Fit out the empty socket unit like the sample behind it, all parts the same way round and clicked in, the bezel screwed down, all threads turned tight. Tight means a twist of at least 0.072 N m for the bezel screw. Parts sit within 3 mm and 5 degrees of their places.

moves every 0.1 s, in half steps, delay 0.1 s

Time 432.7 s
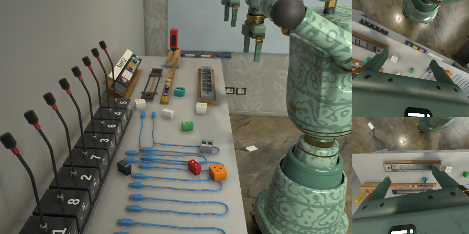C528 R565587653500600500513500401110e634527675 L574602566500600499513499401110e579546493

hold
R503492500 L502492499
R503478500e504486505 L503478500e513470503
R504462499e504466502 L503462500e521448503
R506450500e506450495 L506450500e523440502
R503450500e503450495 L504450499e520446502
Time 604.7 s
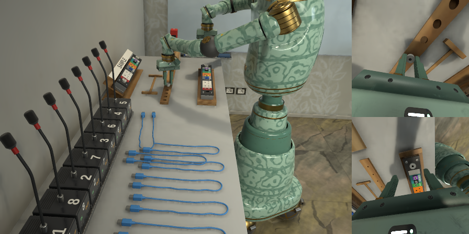C528 R542635700499600494600501491068e587581760 L491666649500600499405500470020e537599594

R443402553484500500500
R433414564484500500500
R427428572486500502500 L500496500
R422442578486500502500 L502478499
R417458582486500502500 L506458495500502500500
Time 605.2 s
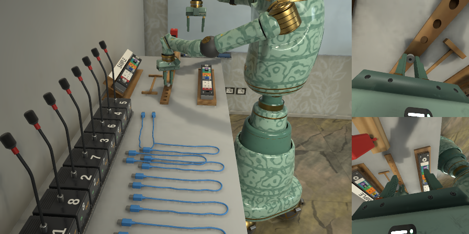C528 R526610715498598480600501492068e588571763 L491665649500600499405499470020e537600593

R416476583488500502500 L528444477502508499500
R417492582488502502500 L551440455502516499500
R427508572490502503500 L575448434499520498500
R441522557494500502500 L589462423497522497500
R462530539498500501500 L597476419497524497500
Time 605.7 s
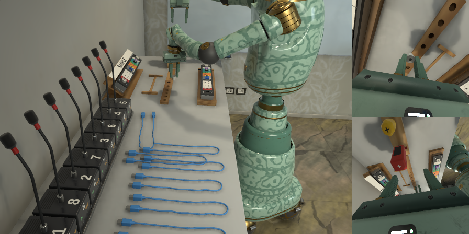C528 R504604737497594467600500492068e576572757 L501652640498600500402499479020e534602575

R480528522 L598486418497524497500
R491516511 L598494418497524497500
L595500420499522496500
L584506429499520496500
L569510442499516498500
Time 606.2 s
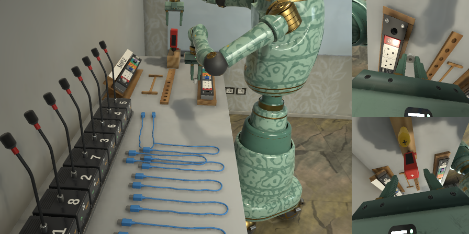C528 R498609743497594465600501492068e571574754 L526648619499600500400499501020e538604547

L549512459499510498500
L531512474
L515508487
hold
hold
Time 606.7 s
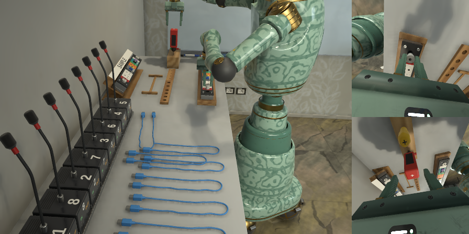C528 R498609743496594466600501492068e571574754 L538651609500600500400500509020e543605537

hold
R504520492 L502506499
R504540483500502503500 L500512497
R502552480 L500512497
R500556482 L502510499
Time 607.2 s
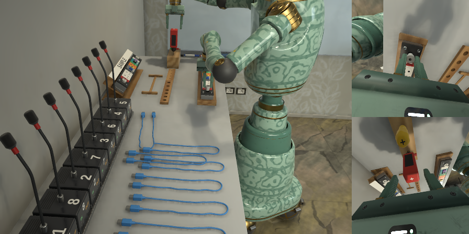C528 R499617740495594466600502491068e573578755 L538653608500600500400500509020e544606536

R499554480 L502508499
R499548483 L500508500
R498538486 L500508500e508512501
R501528489 L502508499
R501518492 L502510499
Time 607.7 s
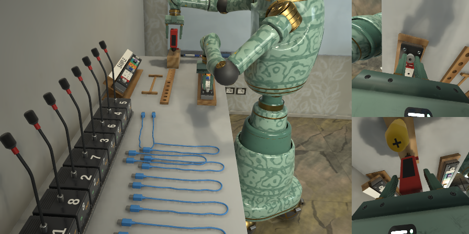C528 R498628736495594466600502491068e573583754 L538655608500600500400500509020e545608536

R500512494 L500510500
hold
R500502500
R500500500500500500460
R500500500500500500460
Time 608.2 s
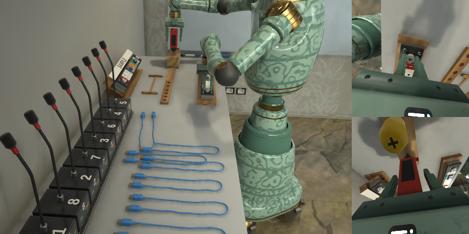C528 R498631735495594466600502491067e573584753 L538656608500600500400500508020e546609536

R500498500500500500460
R500498500500500500490
R500498500500500500490
R500498500500500500490
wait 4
R500478500 L502500499
R500454500 L502496499
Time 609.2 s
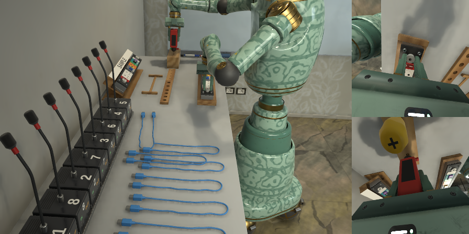C528 R498630735495594466600502491042e573584753 L538656608500600500400500508020e546609537

R500424500 L501498502
R506406495501498502500
R536416475501490502500 L501502502
R570442452500482500500 L501504502
R594468437499474498500
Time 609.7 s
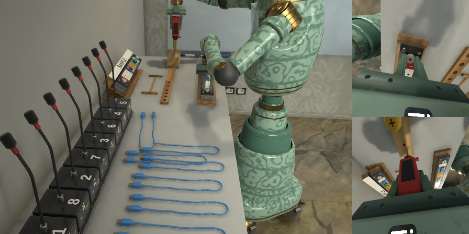C528 R503611731496594466600502495042e574576756 L538656609500600500400500508020e546609537

R604486431497468497500 L500500500
R607498429497466497500 L500498497
R607504429497468497500 L499498496
R607508429499468498500 L502500496
R603512432499468498500 L503500497
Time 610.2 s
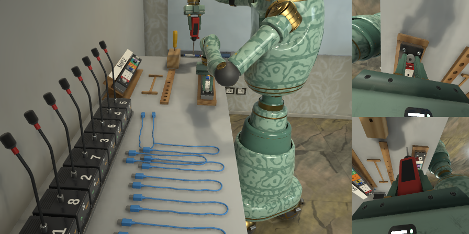C528 R531610713507594467597501524042e589574763 L538656608500600500400500509020e546609536

R589516441497472497500 L503500497
R571518451497478497500 L503500497
R551516465499486498500 L503500500
R533514477
R517506489 L500500500
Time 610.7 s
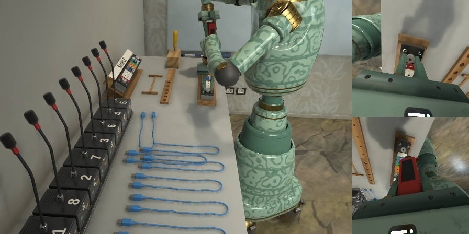C528 R550614700514594468591501542042e596573765 L538656608500600500400500508020e546609536

L500502500
R500498500 L500502500
hold
hold
hold
L500504500
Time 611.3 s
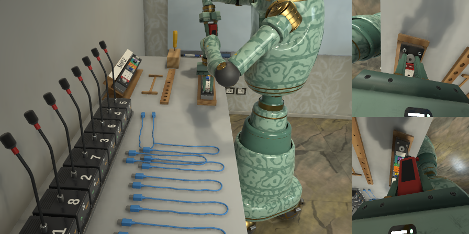C528 R551615699514594468591501542042e597573765 L538657609500600500400500508020e546609536

L500510500
L502514499
L502520499
L502524499
hold
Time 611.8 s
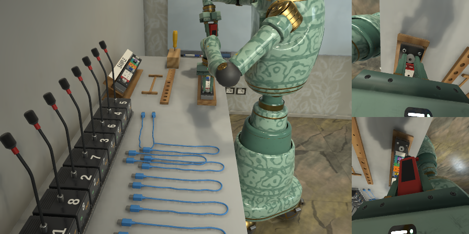C528 R551615699514594468591501542042e597573765 L538657609499600500400499509020e547610536

L502512499
L502504499
L502502499
hold
L502500499
hold
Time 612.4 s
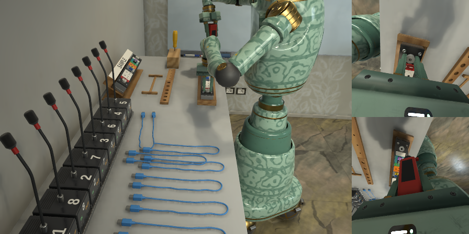C528 R551615699514594468591501542042e597573765 L538658609500600500400500509020e547610536

hold
hold
L502498499
L500496500500500500500
hold
hold
L502498499500500500515
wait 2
L500498500
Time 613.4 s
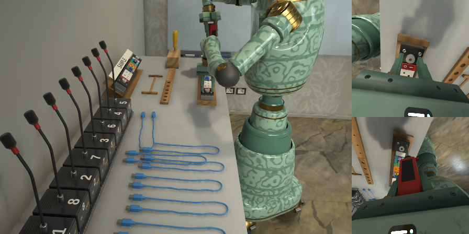C528 R551615699514594468591501542042e597573765 L538657609500600500400500509035e547610536

L502480499
L502460493
L503448461e496466464
L505446425e516458429
L508458397e544456403
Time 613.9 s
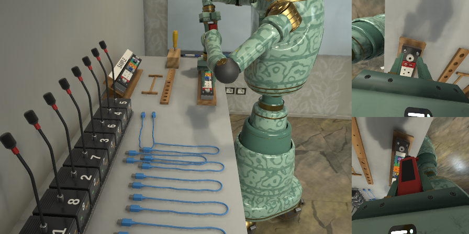C528 R551615700514594468591501542042e597573765 L538649603500600500400500509035e545605533

L509472380e568456391
L510486375499500498500e588454390
L509496377
L508504391
L506510411
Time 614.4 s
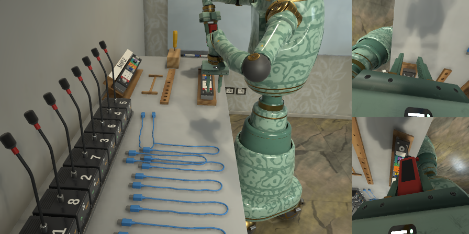C528 R551615699514594468591501542042e597573765 L540644571500600501400500508035e564592505

L504512439
L502510462
L502506480
hold
hold
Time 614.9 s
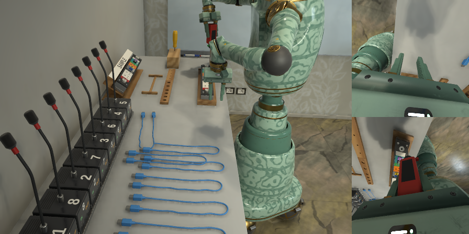C528 R551615699514594468591501542042e597573765 L541646559500600501400500508035e577583496

hold
hold
hold
L501500502
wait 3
R500504497
R500510497
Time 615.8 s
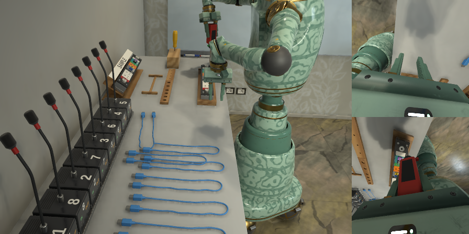C528 R551616699514594468591501542042e596573765 L541646559500600500400500508035e577583496

R500510497
R500510500502500499500
R501510502
R501514502
R501520502
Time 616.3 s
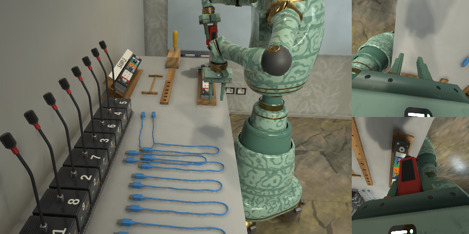C528 R551618699514594468591500542042e596574764 L541646559500600500400500508035e577583496

R503526500
hold
R502526499
hold
hold
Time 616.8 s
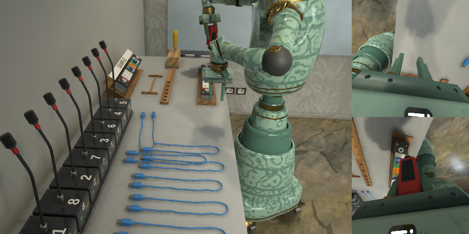C528 R551618699515594469591499542042e596574764 L541646559500600500400500508035e577583496

hold
hold
hold
hold
hold
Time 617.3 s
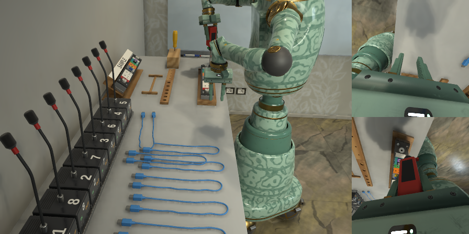C528 R551619699515594469591500542042e596575764 L541646559500600500400500508035e577583496

R502520499
hold
hold
hold
hold
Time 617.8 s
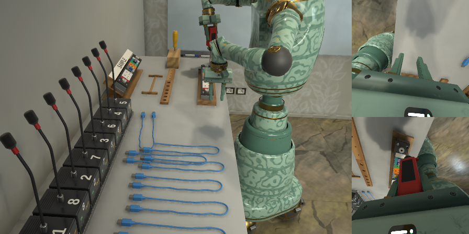C528 R551619699515594469591500542042e596575764 L541646559500600500400500508035e577583496

hold
hold
hold
hold
hold
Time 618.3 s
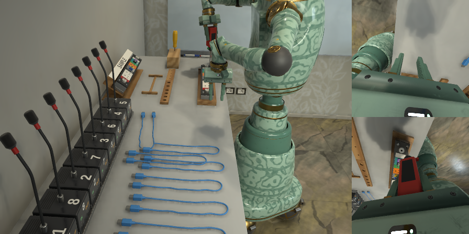C528 R551619699515594469591500542042e596575764 L541646559500600500400500508035e577583496

hold
hold
hold
hold
hold
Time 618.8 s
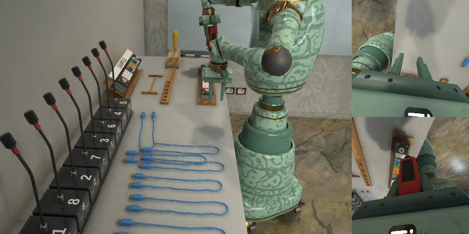C528 R551619699515594469590500543042e596575764 L541646559500600500400500508035e577583496

hold
hold
hold
R500506500
R500500500
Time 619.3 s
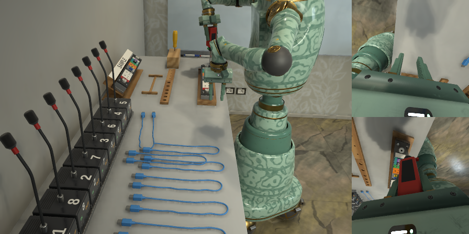C528 R551619699515594469590500544042e596575764 L541646559500600500400500508035e577583496

R500498500500502500500
R502498499500500500500
R502496499500498500500
R500494500500494500500
R500492500499494498500
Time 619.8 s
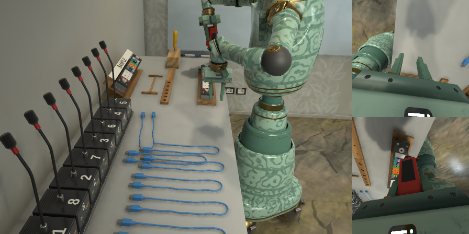C528 R551619699516594470589500545042e596575764 L541646559500600500400500508035e577583496

R500488500498494501500
R503488500
R501486502500500500500
R496484501500510500500
R486482499500522500500
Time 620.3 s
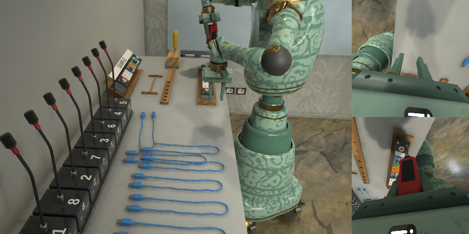C528 R551616699516594469588500547042e595574764 L541646559500600500400500508035e577583496

R476488499500540500500
R467494501500556500500
R466498503500558500500
R469500503500550500500
R476502502500536500500
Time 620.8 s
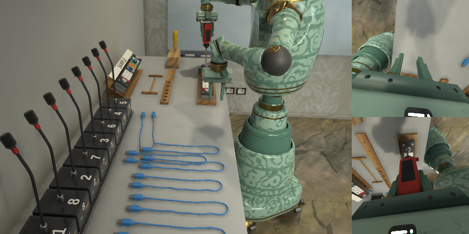C528 R543615699502594465600500506042e597573765 L541646559500600500400500508035e577583496

R486502502500522500500
R494500500500510500500
hold
hold
hold
R501504502501500502500
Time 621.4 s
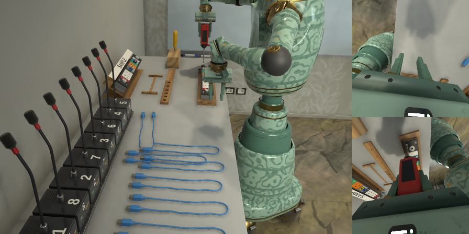C528 R540615699497594465600500491042e597573765 L541646559500600500400500508035e577583496

R501508502
R502510499
R502510499
R502512499
R501512502
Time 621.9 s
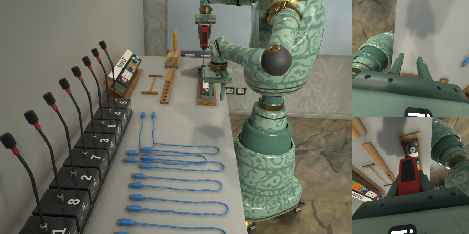C528 R540618700497594466600500491042e597574765 L541646559500600500400500508035e577583496

R500516500
R500522500
hold
R500522500
hold
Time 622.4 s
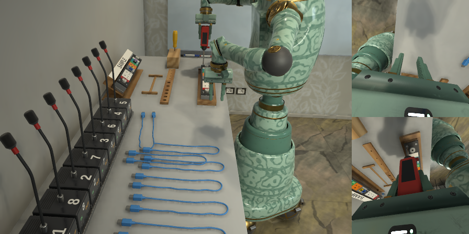C528 R540618700496594466600501491042e597574765 L541646559500600500400500508035e577583496

hold
hold
hold
hold
hold
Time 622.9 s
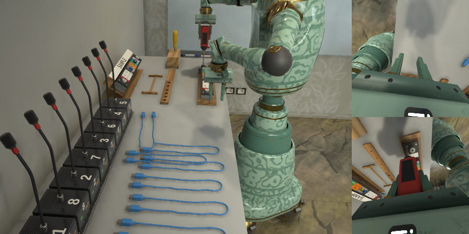C528 R540619700496594466600501491042e597574765 L541646559500600500400500508035e577583496

hold
hold
hold
hold
hold
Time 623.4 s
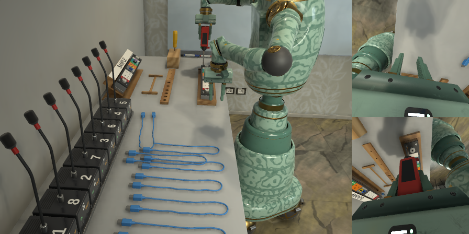C528 R540619700496594466600501491042e597574765 L541646559500600500400500508035e577583496

hold
hold
hold
hold
hold
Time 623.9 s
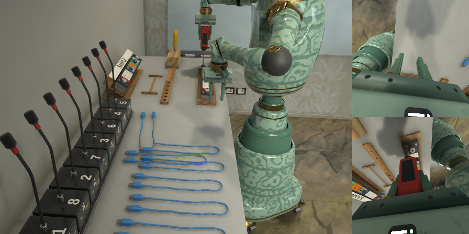C528 R540619700496594466600501491042e597574765 L541646559500600500400500508035e577583496

hold
hold
hold
hold
hold
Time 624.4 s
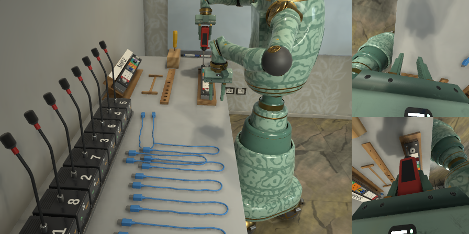C528 R540619700497594466600501493042e597574765 L541646559500600500400500508035e577583496

hold
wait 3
R500508500
R500502500
R500500500500500500500
R500498500
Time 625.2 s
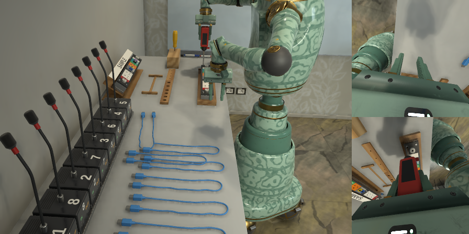C528 R540619700497594466600501493042e597574765 L541646559500600500400500508035e577583496

R500496500500496500500
R500494500500494500500
R500492500500494500500
R502490499498494501500
R502488499
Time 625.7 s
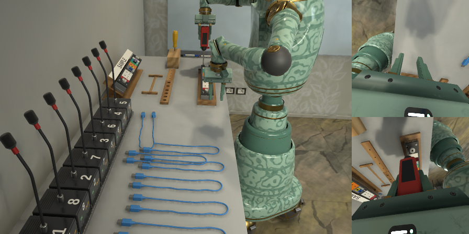C528 R540619700499594466600500496042e596574764 L541646559500600500400500508035e577583496

R500484497
R500480484
R499478464
R495478431
R492482403500502500500
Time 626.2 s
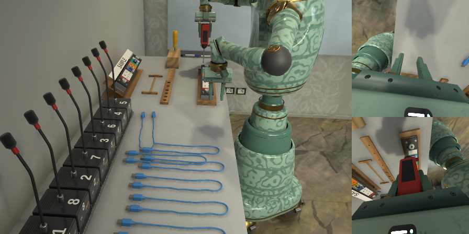C528 R540615696499594465600501498042e593575764 L541646559500600500400500508035e577583496

R489486384
R490490376500502500500
R490492373
R490494373498504501500
R490496373
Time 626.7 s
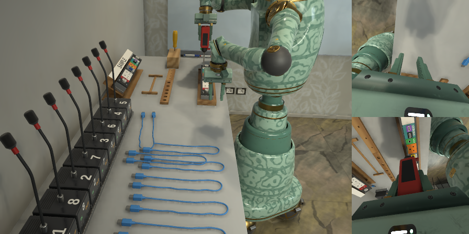C528 R537612662498594466600500496042e559580743 L541646559500600500400500508035e577583496

R490498373
R490500373499502498500
R490502373497504500500e440504381
R490504376498504501500e452508381
R491506380498504501500e465506383
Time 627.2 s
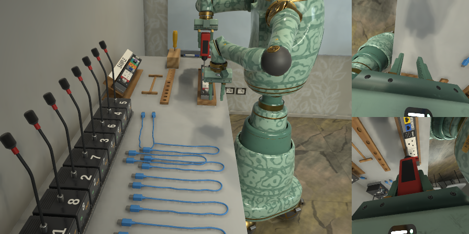C528 R534612630498594466600500494042e542580718 L541646559500600500400500508035e577583496

R491508393
R494510411
R496510439
R496506461
R497502481
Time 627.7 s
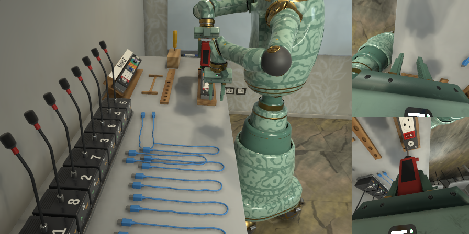C528 R532615604497594466600500492042e536581693 L541646559500600500400500508035e577583496

hold
hold
hold
R501504502
R501510502
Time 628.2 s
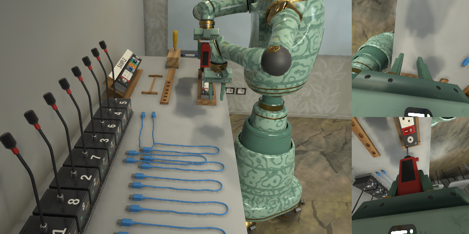C528 R532615601497594465600500492042e536581691 L541646559500600500400500508035e577583496

R501512502
R500510500
R500510500
R501512502
R501518502
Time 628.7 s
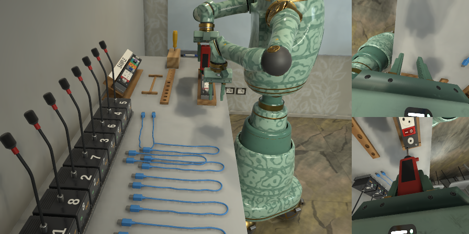C528 R532618601497594466600500492042e537583691 L541646559500600500400500508035e577583496

R500524500500502500500
hold
hold
hold
hold
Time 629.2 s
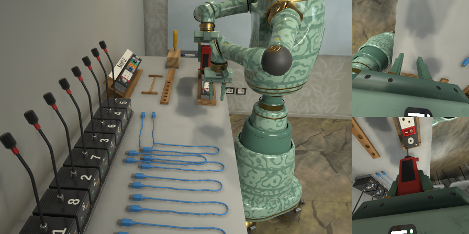C528 R532618602496594465600501491042e537583691 L541646559500600500400500508035e577583496

hold
hold
hold
hold
R500522500
